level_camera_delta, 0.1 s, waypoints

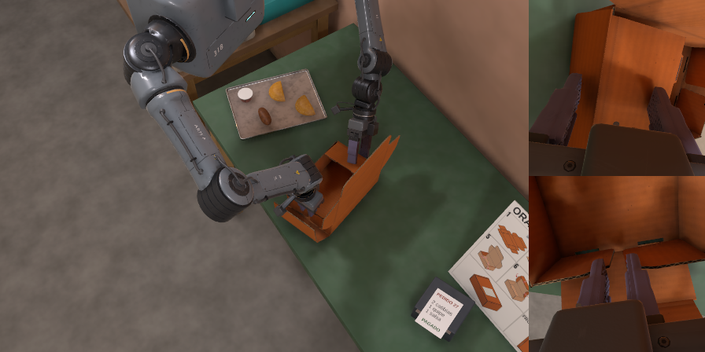R 26 1542 847, 10 99 11, 76 0 -65, 20. L 184 1532 1017, -11 81 -58, -55 -54 -63, 66. Base. Camera 1618, -6 85 53, 100 7 0

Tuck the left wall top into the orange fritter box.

R498506500499500501502 L498503499503498493500 B500500500
